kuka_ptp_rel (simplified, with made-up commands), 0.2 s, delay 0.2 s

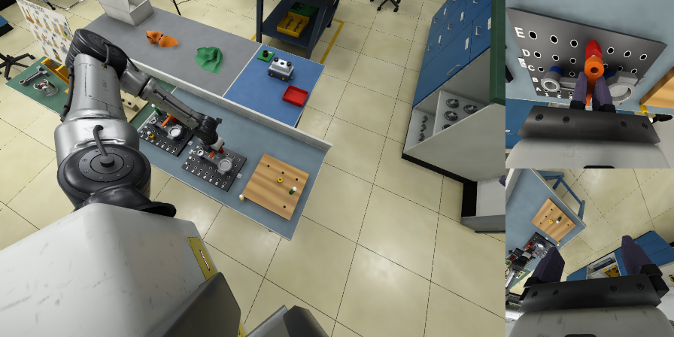R joints 117 29 -98 84 113 -98 55, 555 -145 565, 0 0 -100, 0 -100 0, 94. L joints 59 86 -114 119 53 -45 -102, 242 461 75, 0 0 -100, 50 -87 0, 13. Torso joints 491. Base. Head 57 69. Camera 190 47 794, 19 30 -93, 84 -54 0

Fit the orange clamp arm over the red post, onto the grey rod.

L: PTP_REL {A1 -0.76, A2 -1.02, A3 -0.22, A4 -1.28, A5 -0.52, A6 1.02, A7 0.55}
L: GRIP(0.0)
